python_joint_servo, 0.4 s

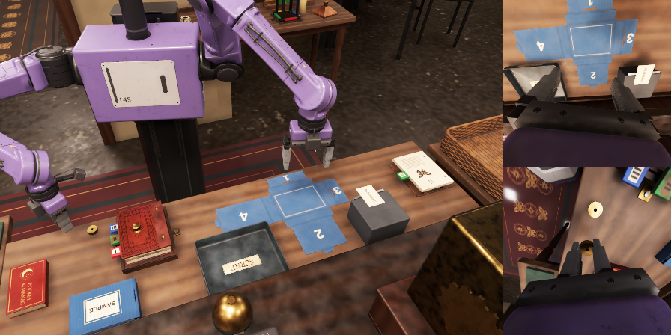R joints 97 59 74 118 60 95 -105, 439 -213 69, 0 0 -100, 70 71 0, 24. L joints 155 -11 -41 116 47 -64 -37, 392 437 203, 0 0 -100, 0 100 0, 94. Torso joints 710. Base. Camera 1093 243 869, -72 5 -69, 7 100 0
right.servo_j([1.691, 1.025, 1.286, 2.058, 1.048, 1.650, -1.834])
right.gripper.move(0.024)
left.servo_j([2.710, -0.189, -0.721, 2.025, 0.823, -1.125, -0.643])
left.gripper.move(0.094)
torso.move(0.710)
base.move(0.000, 0.000, 0.000)

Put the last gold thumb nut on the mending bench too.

right.servo_j([1.586, 1.010, 1.248, 2.019, 0.995, 1.532, -1.730])
right.gripper.move(0.000)
left.servo_j([2.708, -0.188, -0.720, 2.027, 0.823, -1.121, -0.645])
